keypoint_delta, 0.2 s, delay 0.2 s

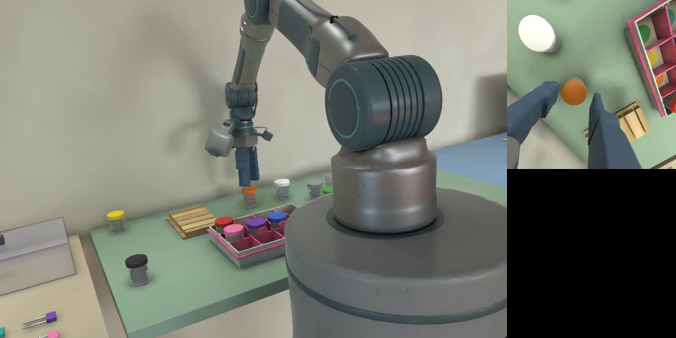R -63 401 1252, -4 99 -12, -36 -13 -92, 53. Base. Camera 482, -3 28 96, 100 10 0

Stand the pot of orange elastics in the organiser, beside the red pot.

R499504503498499503498500503 B500500500
